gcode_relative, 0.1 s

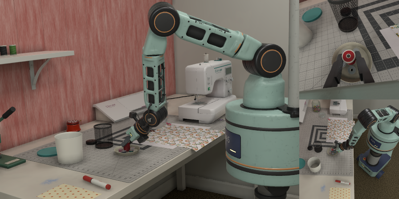R 539 -242 35, 48 -60 -64, -78 -63 0, 28. Camera 711 1359 525, -17 -97 -18, -98 19 -5

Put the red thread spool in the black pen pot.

G91 G1 X0.1 Y-0.2 Z3.2 A0.0 B0.0 C0.0 S0.1
